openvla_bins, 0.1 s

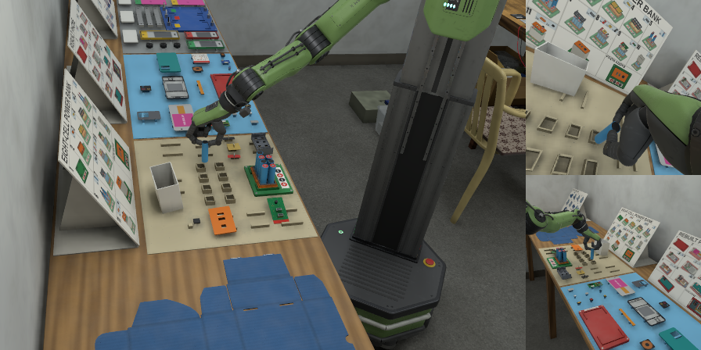R -162 -82 1515, -11 80 60, -99 -9 -5, 5, tips 18 32 106, 18 60 108, 6 44 68, -10 40 60. Base. Camera 922, 10 -80 -59

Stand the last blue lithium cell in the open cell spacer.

144 123 125 129 125 126 0 128 128 128 128 128 128 128 128 128 128 128 128 128 128 128
